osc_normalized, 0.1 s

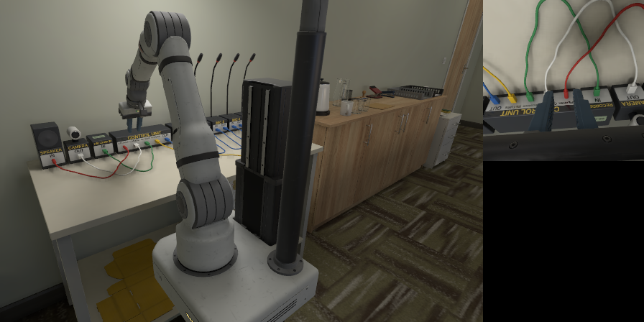R -9 -626 962, -1 -43 -90, 100 -1 0, 25. Base. Camera 380 503 1301, -60 -70 -38, -77 64 3

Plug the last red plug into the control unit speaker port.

done
